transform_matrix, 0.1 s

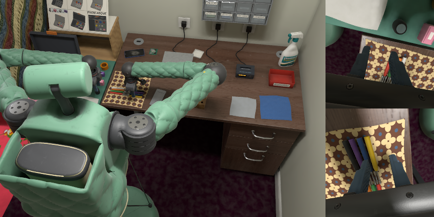R 623 -30 232, 0 -2 -100, -100 -1 0, 35. L 600 195 276, 0 0 -100, 100 0 0, 35. Base. Camera -483 -491 1673, 57 15 -81, 19 -98 -5
right matrix: 0.005 -1.000 0.000 0.623 -1.000 -0.005 -0.018 -0.030 0.018 0.000 -1.000 0.232; gripper: 0.035
left matrix: -0.004 1.000 -0.003 0.600 1.000 0.004 -0.001 0.195 -0.001 -0.003 -1.000 0.276; gripper: 0.035
base: 0.000 0.000 0.000

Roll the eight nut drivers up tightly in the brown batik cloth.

right matrix: 0.005 -1.000 -0.002 0.613 -1.000 -0.005 -0.009 -0.032 0.009 0.002 -1.000 0.228
left matrix: -0.004 1.000 -0.004 0.597 1.000 0.004 -0.003 0.179 -0.003 -0.004 -1.000 0.267
